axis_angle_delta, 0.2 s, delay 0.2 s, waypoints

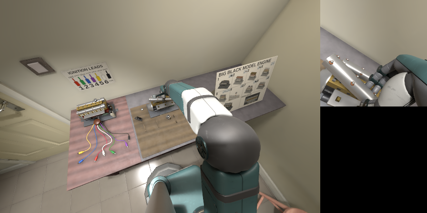R 123 630 1088, -7 -9 -99, 20 97 -11, 19, tips 15 29 124, 24 63 125, 7 63 125. Base. Head 71 60. Camera -38 236 1709, 17 47 -87, 94 -33 0

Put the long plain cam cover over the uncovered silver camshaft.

position: 0.6 1.8 -0.9; rotation: 0.34 -0.53 0.77 12.9; gripper: 0.5; thumb: 0.0 0.5 -0.2; index: 0.0 -0.3 -0.1; middle: 0.0 -0.2 -0.1
base: 0.0 0.0 0.0
head: -0.2 0.0
